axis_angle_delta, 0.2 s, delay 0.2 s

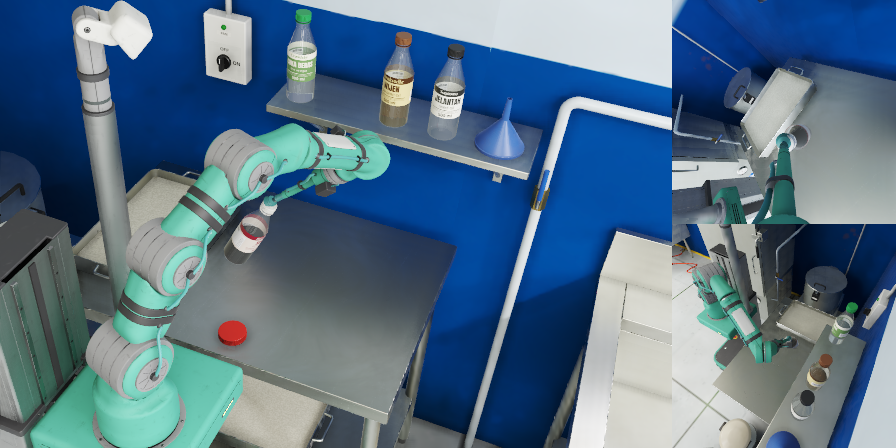R 58 584 212, -74 0 -67, 48 71 -52, 40. Camera 664 -753 1365, -24 73 -64, 93 36 6

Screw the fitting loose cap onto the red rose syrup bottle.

position: 4.4 -0.1 -2.0; rotation: -0.01 1.00 0.00 9.5
